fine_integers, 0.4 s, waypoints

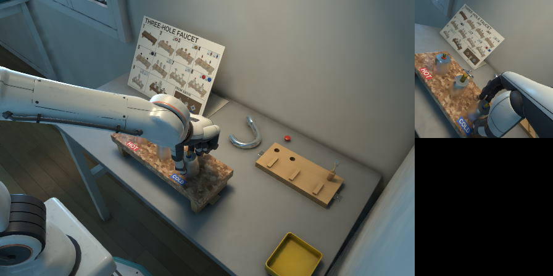R 482 -102 136, 0 1 -100, 95 31 0, 57, tips 21 27 177, 34 106 178, 9 106 178, -14 58 92, -31 56 83. Base. Camera 86 -519 777, 54 47 -70, 66 -76 -1
48216,-10158,13553,-18450,-25346,-82,5726,2104,2700,17685,3393,10558,17846,852,10553,17781,-1401,5753,9159,-3085,5569,8253,0,0,0

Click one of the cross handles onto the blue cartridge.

48216,-10158,15153,-18564,-25273,-80,5697,2120,2648,17685,3390,10566,17844,848,10565,17777,-1406,5761,9266,-2999,5608,8370,8,20,1
